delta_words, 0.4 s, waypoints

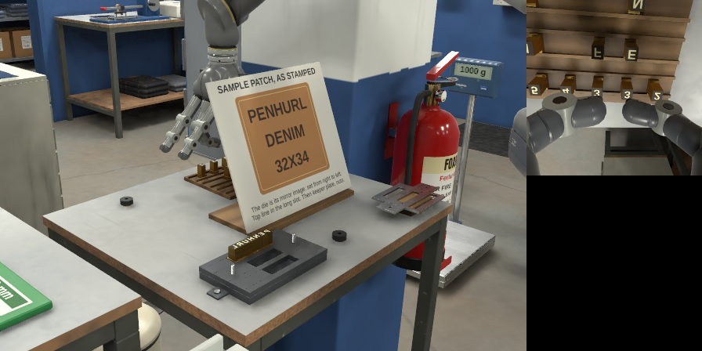R -84 373 1172, -2 100 0, -70 -2 -71, 13, tips 0 -19 158, 30 125 157, 0 17 160, -30 124 157. Base. Camera 446, 0 35 94, 100 -1 0

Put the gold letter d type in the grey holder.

R right 86 down 4 away 97 cw 1 tipright 1 close 1t500500500i500500500m500500500r500500500 B500500500
